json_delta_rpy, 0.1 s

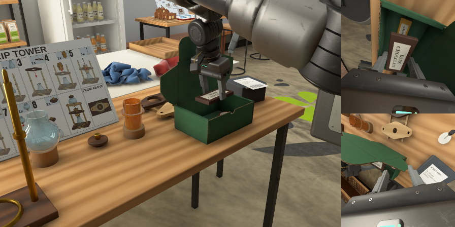R 608 -206 221, 0 47 -88, 58 -72 -39, 53. L 528 -30 123, 1 -25 -97, 100 6 0, 55. Base. Camera -74 674 476, 68 -60 -42, -66 -75 -1

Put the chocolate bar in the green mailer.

{"left": {"position": {"x": 0.3, "y": -2.7, "z": -2.4}, "rotation": {"roll": -0.2, "pitch": -0.1, "yaw": -0.8}, "grip": 0.45}}
